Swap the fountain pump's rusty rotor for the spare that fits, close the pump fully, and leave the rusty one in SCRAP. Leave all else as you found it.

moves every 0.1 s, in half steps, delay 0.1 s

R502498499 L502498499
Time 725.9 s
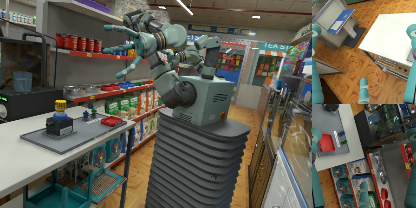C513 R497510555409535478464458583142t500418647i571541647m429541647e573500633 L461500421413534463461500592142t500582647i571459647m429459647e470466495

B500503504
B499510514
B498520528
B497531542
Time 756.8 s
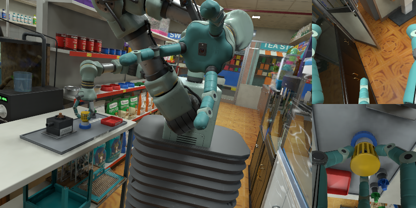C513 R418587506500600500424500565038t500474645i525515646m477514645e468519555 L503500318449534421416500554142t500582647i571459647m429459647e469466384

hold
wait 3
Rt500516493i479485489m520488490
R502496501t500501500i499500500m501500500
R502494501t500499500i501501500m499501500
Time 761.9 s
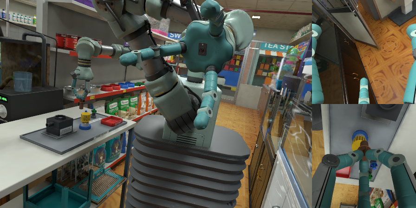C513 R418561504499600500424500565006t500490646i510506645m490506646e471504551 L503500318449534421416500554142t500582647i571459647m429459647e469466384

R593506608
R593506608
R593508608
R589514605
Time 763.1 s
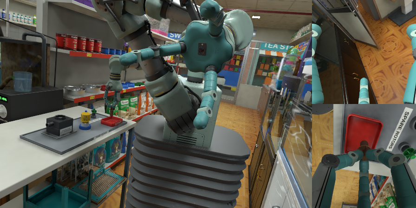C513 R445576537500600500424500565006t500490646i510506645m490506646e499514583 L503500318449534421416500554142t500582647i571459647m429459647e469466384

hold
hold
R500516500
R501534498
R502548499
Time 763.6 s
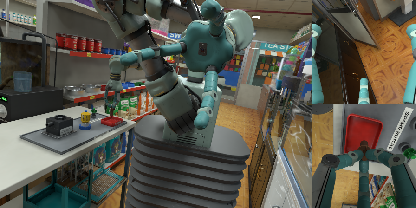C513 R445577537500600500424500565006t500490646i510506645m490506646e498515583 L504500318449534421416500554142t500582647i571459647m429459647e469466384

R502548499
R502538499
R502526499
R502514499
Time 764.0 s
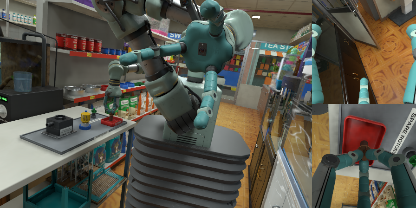C513 R445585536500600500424500565006t500490646i510506645m490506646e497519583 L503500318449534421416500554142t500582647i571459647m429459647e469466384

hold
hold
Rt500512494i486492492m517491490
Rt500514493i484491490m519490488
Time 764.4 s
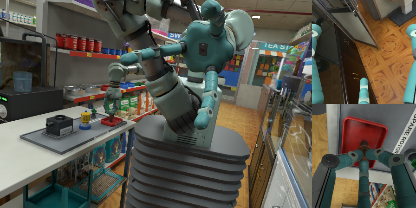C513 R445586536500600500424500565006t500490646i510506645m490506646e497520583 L504500318449534421416500554142t500582647i571459647m429459647e469466384

Rt500515491i482490488m520488486
Rt500508496i490495495m511494494
R502498501t500499500i500500501m500499500
R502496501t500498500i501501500m499501500
Rt500497500i502501500m498501500
R502484501t500497500i503502500m497502500
R502464499t500492500i508504500m493504500
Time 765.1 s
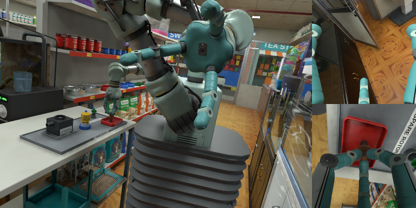C513 R445586537500600500424500565011t500487646i512507646m488507646e497520583 L503500318449534421416500554142t500582647i571459647m429459647e469467384

R488446505t500484500i514508500m486508500
R462442516t500480500i517510500m483510500
R430454531
R406476540
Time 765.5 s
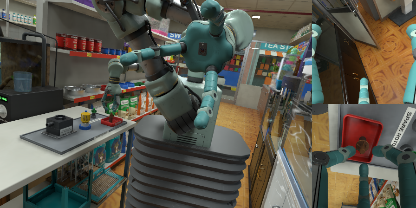C513 R443580538500600500424500565040t500471646i524514646m476514646e497516583 L504500318449534421416500554142t500582647i571459647m429459647e469466384

R394494547
R394502547
R408504543
R427502532
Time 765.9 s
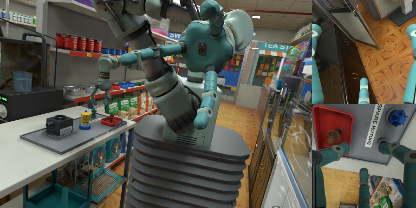C513 R425577546501600499424501565056t500464646i531518646m469518646e487515575 L503500318449534421416500554142t500582647i571459647m429459647e469466384

R454500521
R476498509
R493498504
hold
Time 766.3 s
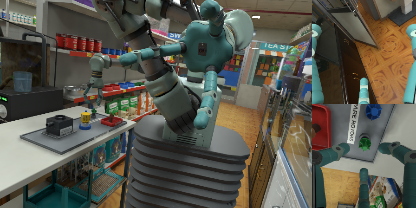C513 R416578549500600500424500565056t500464646i531518646m469518646e483515572 L503500318449534421416500554142t500582647i571459647m429459647e469466384

hold
hold
R502506499t500507500i494496500m507496500
R502518499t500511500i491495500m510494500
R502532499t500511500i491495500m510494500
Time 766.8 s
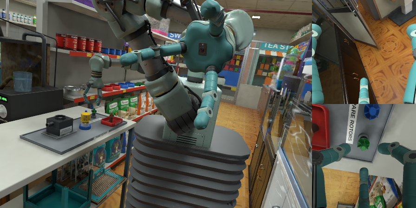C513 R416579549500600500424500565044t500470646i527516646m474515646e483516572 L504500318449534421416500554142t500582647i571459647m429459647e469466384

R502540499t500511500i491495500m510494500
R502540499t500511500i491495500m510494500
R502534499t500511500i491494500m510494500
R502520499t500504500i491494500m505498500
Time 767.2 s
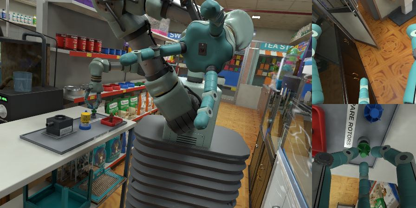C513 R416585549500600500424500565021t500483646i518510646m484509647e483519573 L503500318449534421416500554142t500582647i571459647m429459647e469466384

Rt500504500i496498500m505498500
Ri496498500
Rt500511495i486493492m515491492
Rt500521487i474485480m527484479
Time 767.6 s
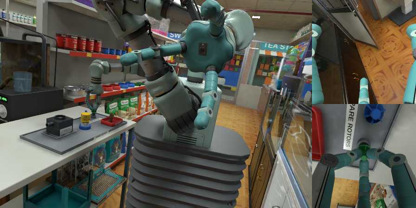C513 R416587549500600500424500565009t500487647i511506646m489507647e483520573 L504500318449534421416500554142t500582647i571459647m429459647e469466384

Rt500524484i471484476m530482474
R502484499t500519488i477487482m524486480
R502462499t500518489i478487483m523486482
R502434499t500515491i481489486m520488485
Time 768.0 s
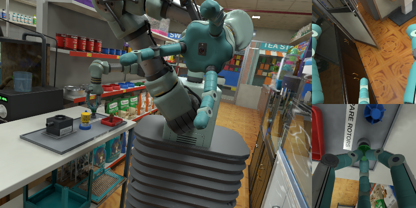C513 R416586549500600500424500565005t500489645i510505645m491506645e483520573 L503500318449534421416500554142t500582647i571459647m429459647e469466384

R502408499t500516491
R502398499t500517490i479488485m522487484
R502406499t500520488i476486482m524485481
R502432499
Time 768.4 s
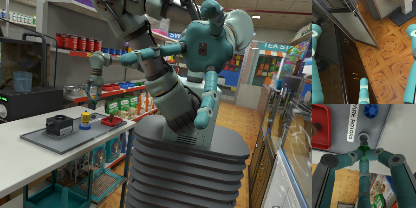C513 R416573549500600500424500565005t500489645i510505645m491506645e484513572 L504500318449534421416500554142t500582647i571459647m429459647e469466384

hold
Rt500519488
hold
hold
hold
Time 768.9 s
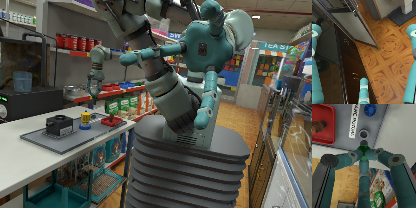C513 R416567549500600500424500565005t500489645i510505645m491505645e484509570 L503500318449534421416500554142t500582647i571459647m429459647e469466384

hold
hold
R502496499
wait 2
R497492476
R489488453
R480482421
R474480400
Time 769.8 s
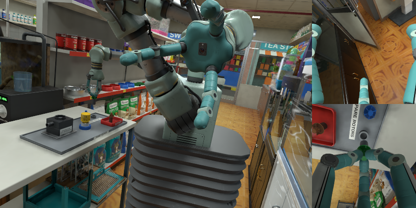C513 R416566547500600500424500565005t500489645i510505645m491505645e483508569 L504500318449534421416500554142t500582647i571459647m429459647e469466384

R471480382t500515491i482490488m518488486
R471482376t500513492i484491489m517489487
R469486374
R469488376t500514492i483490489
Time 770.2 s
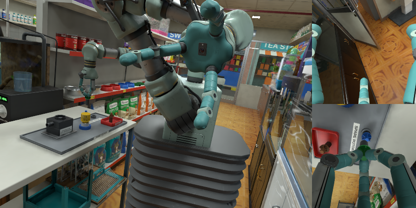C513 R411563529500600500424500565006t500489645i510505645m491505645e475506559 L503500318449534421416500554142t500582647i571459647m429459647e469466384

R469492376t500516491i482490487m520488486
R469494376t500517490i480489486m521487485
R469498376
R469500376498502501500
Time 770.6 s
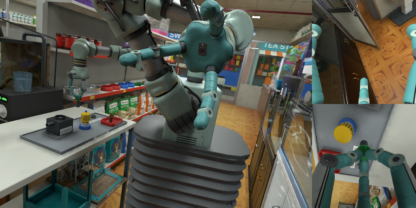C513 R405562508500600500424500565006t500489645i510505645m491505645e466505544 L503500318449534421416500554142t500582647i571459647m429459647e469466384

R470504380
R472506387
R478506408
R484504430
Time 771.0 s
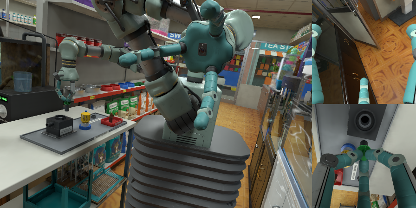C513 R399563488500600499424500565006t500489645i510505645m491505645e459507526 L503500318449534421416500554142t500582647i571459647m429459647e469466384

R493502462
R498500485
hold
hold
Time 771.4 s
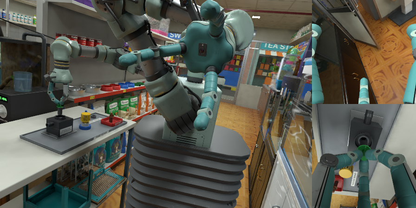C513 R397564479500600499424500565006t500489645i510505645m491505645e457508517 L503500318449534421416500554142t500582647i571459647m429459647e469466384

hold
hold
hold
hold
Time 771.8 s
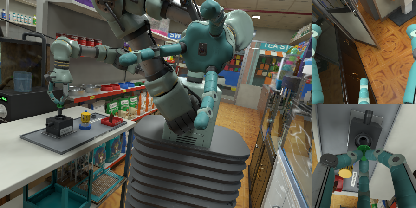C513 R397564479500600499424500565006t500489645i510505645m491505645e457508517 L503500318449534421416500554142t500582647i571459647m429459647e469466384

hold
R505496504
hold
hold
R503498503i481489487
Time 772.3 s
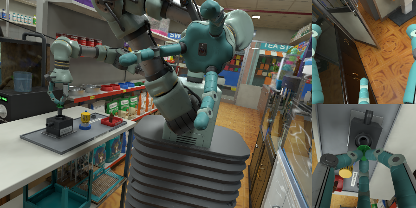C513 R397564479500600499424500565006t500489645i510505645m491505645e457508517 L503500318449534421416500554142t500582647i571459647m429459647e469466384

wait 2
R503510503
R506522502
R506528502
R504524501
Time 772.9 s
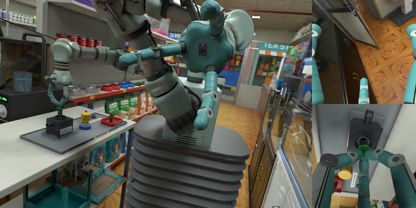C513 R397566479500600499424500565006t500489645i510505645m491505645e457509518 L503500318449534421416500554142t500582647i571459647m429459647e469466384

R503518503
R503514503
R503508503
hold
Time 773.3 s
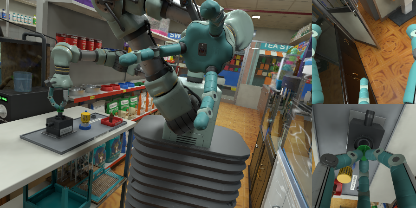C513 R397570479500600499424500565006t500489645i510505645m491505645e456512519 L503500318449534421416500554142t500582647i571459647m429459647e469466384

R504500501
hold
R504498501
hold
R502506501
R504524501
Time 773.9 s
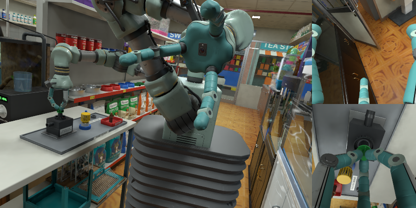C513 R397570479500600499424500565006t500489645i510505645m491505645e456512519 L503500318449534421416500554142t500582647i571459647m429459647e469466384

R504536501
R504538501
R504528501
R504516501
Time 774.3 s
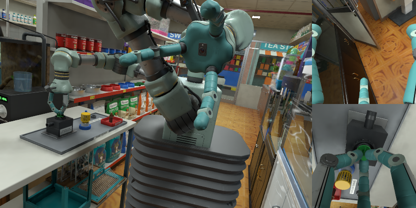C513 R397576479500600499424500565006t500489645i510505645m491505645e455515520 L503500318449534421416500554142t500582647i571459647m429459647e469466384

hold
hold
R502498501t500514492i485490490m517489488
Rt500505498i495497497m506496497
R502496501t500499500i501500500m499500500
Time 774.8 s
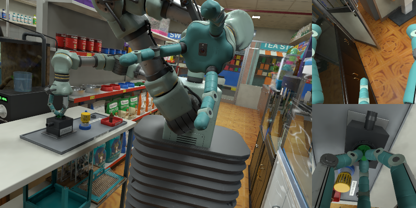C513 R397577479499600499424500565006t500489645i510505645m491505645e455516520 L504500318449534421416500554142t500582647i571459647m429459647e469466384

R503492503t500498500i502501500m498501500
R503472503t500497500i502502500m498501500
R510450509t500496500i503502500m497502500
R531444537t500488500i511506500m489507500e514470542
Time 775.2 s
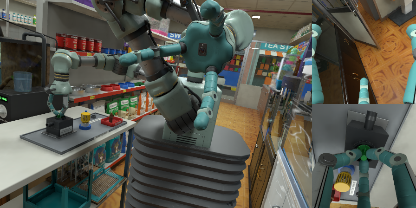C513 R397576479500600499424500565011t500486646i512506645m488506646e455515520 L503500318449534421416500554142t500582647i571459647m429459647e469466384

R557458567t500480501i518510501m482511501
R577478597500500500500t500475501i523513501m477513501
R586492608t500474501i524514501m476514501
R586506608t500483500
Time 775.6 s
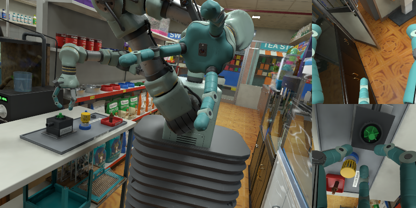C513 R404569487499600499424500565050t500465647i528516646m472516647e460510532 L503500318449534421416500554142t500582647i571459647m429459647e469466384

R579518597501500498500
R558532570
R535540542
R518534518
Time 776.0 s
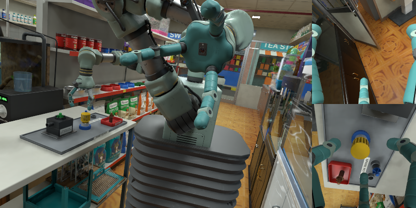C513 R417571504499600499424500565086t500449647i545525647m456526647e469510552 L504500318449534421416500554142t500582647i571459647m429459647e469466384

hold
hold
hold
hold
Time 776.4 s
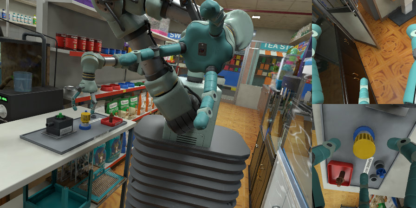C513 R418576506500600500424500565087t500448647i545525647m455526647e470513555 L503500318449534421416500554142t500582647i571459647m429459647e469466384

R502508499t500508500i493496500m507496500
R501520496t500512500i489494500m510494500
R499538496t500512500i489494500m510494500
R499546496t500512500i489494500m511494500
R501546496t500513500i489494500m511494500
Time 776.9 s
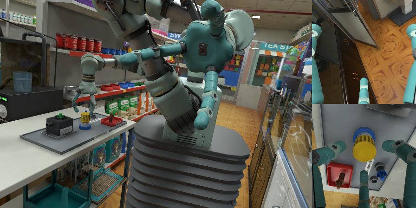C513 R418579505500600500424500565066t500459647i536520647m464521647e469514555 L504500318449534421416500554142t500582647i571459647m429459647e469466384

R502538499t500512500i489494500m511493500
R502524501t500505498i494497498m506496498
Rt500515494i481489492m520488491
R502504501t500527487i469482481m533481480
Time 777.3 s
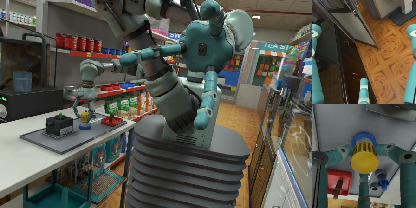C513 R418586505500600500424500565042t500472647i525514647m474515647e468519555 L503500318449534421416500554142t500582647i571459647m429459647e469466384

Rt500533482i462478473m539478472
hold
Rt500531483
R502486501
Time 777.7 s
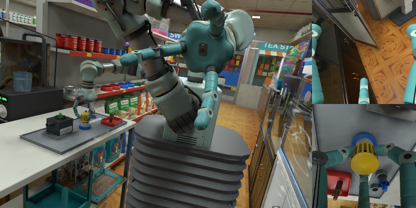C513 R418586505500600500424500565038t500474645i524513645m475514646e468519555 L504500318449534421416500554142t500582647i571459647m429459647e469466384

R502462501
R502424501
R502390501
R496370493
